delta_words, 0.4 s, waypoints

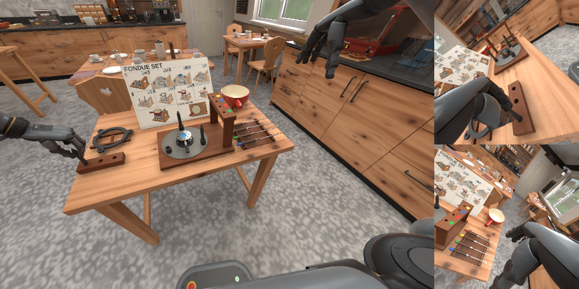R 260 125 420, 0 100 0, -13 0 99, 96, tips 17 -13 122, 29 106 123, 6 107 125, -18 107 121. L -515 399 345, 1 100 0, -83 0 -57, 4, tips 16 -37 124, 25 -60 125, 6 -55 124, -13 -40 63. Base. Camera 1286, 0 71 70, 100 0 0

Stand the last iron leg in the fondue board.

R right 0 L right 1 up 16 close 4t501490497i499508498m500503499r500500496 B500500500
